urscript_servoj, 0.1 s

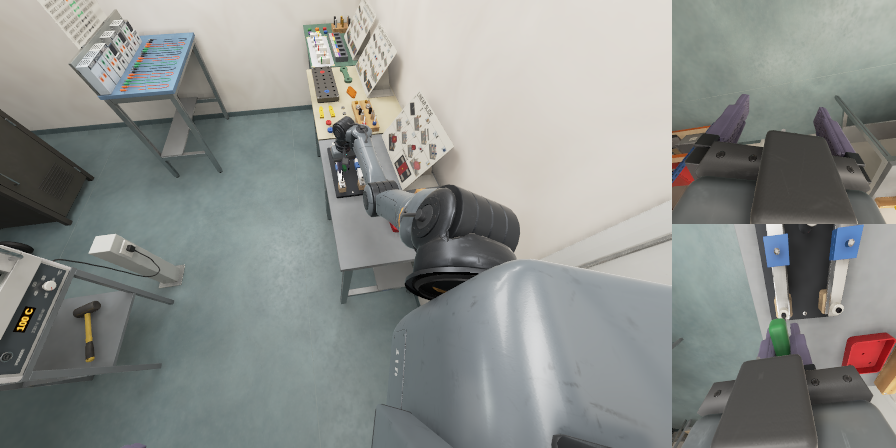R joints 17 35 64 53 -39 -92 34, 301 -767 1005, 0 0 -100, -89 -45 0, 20. L joints 29 -2 14 76 -32 -106 20, 579 275 1051, 0 0 -100, 0 -100 0, 94. Torso joints 638. Base. Head -77 60. Camera 175 -65 1754, 11 -49 -87, -98 -22 0
servoj([0.2988, 0.6152, 1.1113, 0.9191, -0.6806, -1.6020, 0.5880]) # right
rq_move(202) # right
servoj([0.5130, -0.0384, 0.2425, 1.3209, -0.5629, -1.8566, 0.3500]) # left
rq_move(0) # left
set_torso([0.638])
set_base([0.000, 0.000, 0.0000])
set_head([-1.3501, 1.0504])

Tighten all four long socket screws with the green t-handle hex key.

servoj([0.3001, 0.6134, 1.1146, 0.9247, -0.6829, -1.6070, 0.5883]) # right
rq_move(255) # right
set_base([0.000, 0.000, -0.0001])
set_head([-1.3486, 1.0506])
